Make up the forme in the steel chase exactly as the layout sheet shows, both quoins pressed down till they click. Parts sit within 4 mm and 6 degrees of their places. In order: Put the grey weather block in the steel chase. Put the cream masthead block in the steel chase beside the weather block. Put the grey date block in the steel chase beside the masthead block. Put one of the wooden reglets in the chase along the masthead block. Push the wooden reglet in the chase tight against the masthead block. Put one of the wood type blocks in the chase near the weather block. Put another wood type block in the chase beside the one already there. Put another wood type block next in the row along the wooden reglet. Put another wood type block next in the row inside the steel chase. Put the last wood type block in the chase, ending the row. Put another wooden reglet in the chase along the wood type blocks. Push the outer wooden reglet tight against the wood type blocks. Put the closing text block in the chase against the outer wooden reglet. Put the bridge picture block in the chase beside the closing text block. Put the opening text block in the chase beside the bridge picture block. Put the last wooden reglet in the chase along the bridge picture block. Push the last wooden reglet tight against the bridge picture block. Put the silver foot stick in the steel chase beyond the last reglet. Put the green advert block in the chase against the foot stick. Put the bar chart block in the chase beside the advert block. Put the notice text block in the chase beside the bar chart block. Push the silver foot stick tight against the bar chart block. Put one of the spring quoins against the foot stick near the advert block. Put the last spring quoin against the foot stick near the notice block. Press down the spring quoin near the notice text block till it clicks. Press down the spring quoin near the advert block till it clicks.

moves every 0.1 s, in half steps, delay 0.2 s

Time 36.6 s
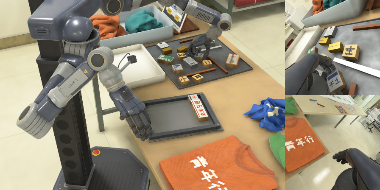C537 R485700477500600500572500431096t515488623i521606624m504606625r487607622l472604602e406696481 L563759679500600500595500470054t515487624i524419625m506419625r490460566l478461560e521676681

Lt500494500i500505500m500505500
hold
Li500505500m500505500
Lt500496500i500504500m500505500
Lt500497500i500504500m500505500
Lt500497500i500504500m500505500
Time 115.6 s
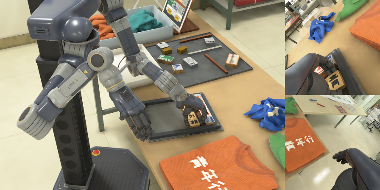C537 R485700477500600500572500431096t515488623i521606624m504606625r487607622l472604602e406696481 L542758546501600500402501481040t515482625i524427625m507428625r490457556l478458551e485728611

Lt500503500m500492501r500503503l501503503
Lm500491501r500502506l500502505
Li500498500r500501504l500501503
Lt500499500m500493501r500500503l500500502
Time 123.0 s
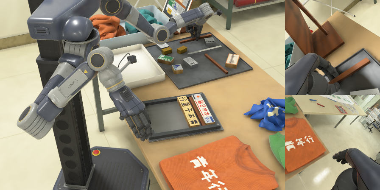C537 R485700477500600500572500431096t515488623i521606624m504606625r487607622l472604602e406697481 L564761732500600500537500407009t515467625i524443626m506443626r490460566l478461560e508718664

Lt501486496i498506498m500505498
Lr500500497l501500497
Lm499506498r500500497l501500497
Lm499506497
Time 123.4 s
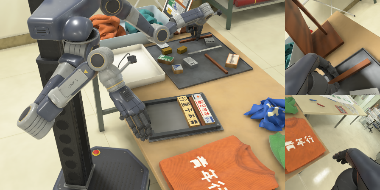C537 R485700477500600500572500431096t515488623i521606624m504606625r487607622l472604602e406697481 L564761732500600500537500407008t515466624i524443626m507442625r490460563l479461557e508718664

Lt502488496r500500497l500500498
L498500500r500500497l500500498
L496488499
L496468499
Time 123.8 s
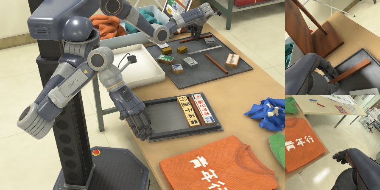C537 R485700477500600500572500431096t515488623i521606624m504606625r487607622l472604602e406697481 L564761732500600500537500407008t515466624i523443626m506443625r491460560l479461554e508718664

L497434495r499499498l500499499
L496410483
L488424448
L477452414r500499499l500499499
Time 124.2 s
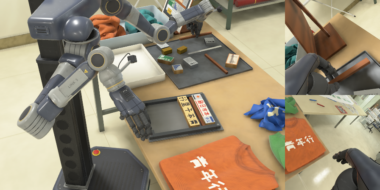C537 R486700477500600500572500431096t515488623i521606624m504606625r487607622l472604602e406697481 L564751731500600500537500407008t515465624i523443626m506443625r490460558l479460552e510717663

L474478395
L471492388
L472500386r500498499l500499499
L472502384e469526439
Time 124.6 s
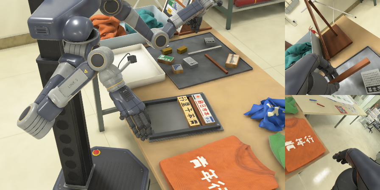C537 R485700477500600500572500431096t515488623i521606624m504606625r487607622l472604602e406697481 L559742711501600500537500407008t515465624i523443626m506443625r490459557l478459551e504724652

L472502384e474516420
L472500384e475510408
L470500386e472502403
L472502386e467492396
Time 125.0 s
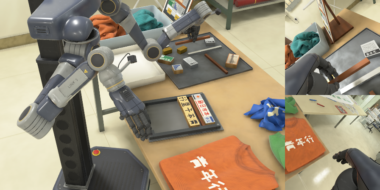C537 R485700477500600500572500431096t515488623i521606624m504606625r487607622l472604602e406697481 L553742686501600500537500407008t515465624i523443626m506443625r490457556l478458551e498729635

L472502386e464484395
L472500386e458478400
L472500386e455472405
L472500386e452466410
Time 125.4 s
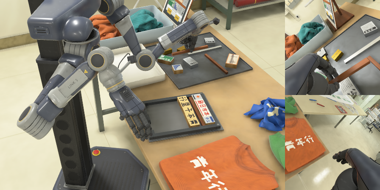C537 R485700477500600500572500431096t515488623i521606624m504606625r487607622l472604602e406697481 L547742660501600500537500407008t515465624i523443626m506443625r490457556l478458551e489726613

L474500387500502500500e449456414
L474500387e444444415
L471500388500504502500e444434417
L471500388500508502500e444432427
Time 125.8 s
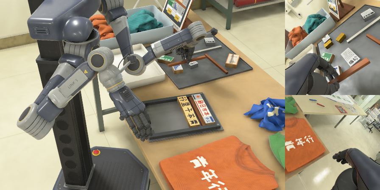C537 R485700476500600500572500431096t515488623i521606624m504606625r487607622l472604602e406696481 L541742634501600500536500407008t515465624i523443626m506443625r490457556l478458551e477717593

L474500387500512500500e446452452
L474500387500518500500e451474474
L471500388498530501500e450488486
L471498388498544501500e447494491
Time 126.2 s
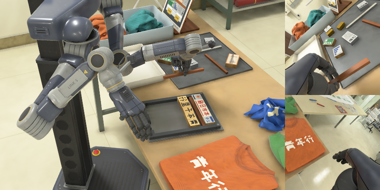C537 R485700476500600500572500431096t515488623i521606624m504606625r487607622l472604602e406696481 L535742609501600501529501404008t515465624i523443626m506443625r490457556l478458551e465706582

L475498397498556500500e445502499
L478498410498566500500e445510507
L480500427500572500500e445518514
L483500440500576500500e446524520
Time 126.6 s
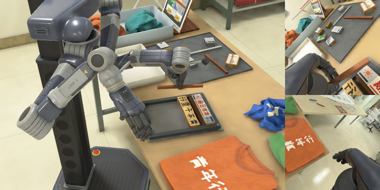C537 R485700476500600500572500431096t515488623i521606624m504606625r487607622l472604602e406696481 L529742584501600500493500400008t515465624i523443626m506443625r490457556l478458551e452707582

L487500452498580500500e450530529
L488502456498584500500e452534536
L489506460498588500500
L490508463500588500500
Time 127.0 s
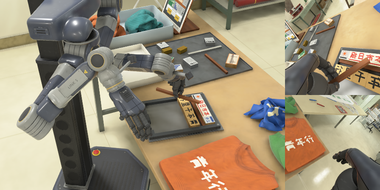C537 R485700476500600500572500431096t515488623i521606624m504606625r487607622l472604602e406696481 L526742571500600500437500422008t515465624i523443626m506443625r490457556l478458551e441713588

L492512473500570500500
L494516484498548500500t501488496i499507497m500504498
L498524493498526500500
L498530500
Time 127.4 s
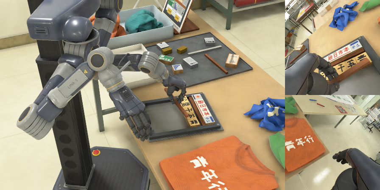C537 R485700477500600500572500431096t515488623i521606624m504606625r487607622l472604602e406696481 L524745563500600500405500470008t515465624i523443626m506443625r490457556l478458551e436721597

L498520501
L498506501
hold
hold
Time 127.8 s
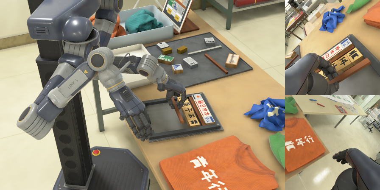C537 R485700476500600500572500431096t515488623i521606624m504606625r487607622l472604602e406696481 L524750562500600499403500477008t515465624i524443626m507442625r490457556l478458551e436723599

hold
hold
L499498504
hold
hold
L499500504
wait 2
L498512501493502496500e507522524
L498528501487502495500e513540548
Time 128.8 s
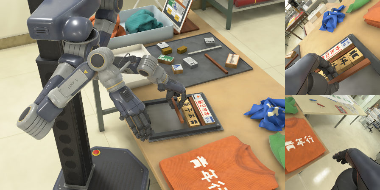C537 R485700477500600500572500431096t515488623i521606624m504606625r487607622l472604602e406696481 L524750563500600499403500477008t515465624i524443626m507442625r490457556l478458551e436724599

L500534502488502497500e517538549
L499534504e517528539
L496522507e514520528
L496508509e512514519
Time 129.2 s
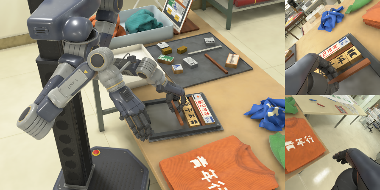C537 R485700477500600500572500431096t515488623i521606624m504606625r487607622l472604602e406696481 L524756563502600492402500478008t515465624i524443626m507442625r490457556l478458551e440731609

L499504506502500500500e510508509
L500506502506500501500e510502500
L500508502508500502500m499506498e511500498
L500508500506500501500e511502498
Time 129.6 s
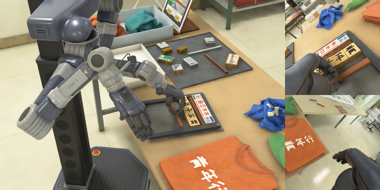C537 R485700476500600500572500431096t515488623i521606624m504606625r487607622l472604602e406696481 L524759563502600493402500478008t515465624i524443626m507442625r490457556l478458551e442733612

L498508500506500501500e511502498
L498506500504500501500e511502498
L500502502502500500500e506500499
hold
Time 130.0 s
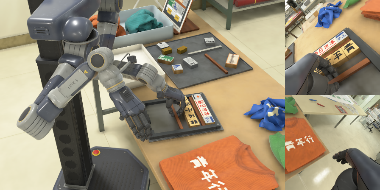C537 R485700477500600500572500431096t515488623i521606624m504606625r487607622l472604602e406696481 L524761563501600499402500478008t515465624i524443626m506443626r490457556l478458551e445734612

hold
hold
L498500501502502500500t501494498i500503499m500502499
L498500501502504499500t499500500i500501500m500501500
L498500501502504492500t500502500i500499500m500499500
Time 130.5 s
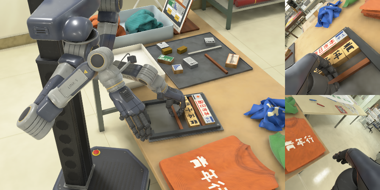C537 R485700476500600500572500431096t515488623i521606624m504606625r487607622l472604602e406696481 L524761563500600499402500478008t515466624i524443625m506443625r490457556l478458551e445734611

L498498501503502486500t500503500i500497500m500497500e505512524
L498496501506500477500t500504500i500496500m500496500e512518534
L500494502506500468500t500508500i500491500m500491500r500501502l500501501
L498494501506500466500t500517500i500484500m500484500r500503503l501502505e513518540
